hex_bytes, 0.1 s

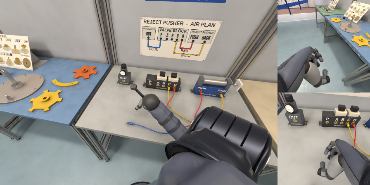R 2 552 434, -48 87 13, 51 15 84, 14, tips 17 26 106, 17 68 107, 6 43 74, -10 40 66, -21 39 60. L -545 398 -52, 19 81 56, 97 -8 -22, 14, tips 17 -26 107, 17 -68 108, 7 -43 74, -10 -40 66, -21 -39 60. Base. Head -42 45. Camera 636, 0 71 70, 100 0 0

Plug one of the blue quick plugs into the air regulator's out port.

81173788B80B7D273ADA9800800800800800800800800800800800800800800800800800800800800800D93800800800800800800800800800800800800800800800800800800800800
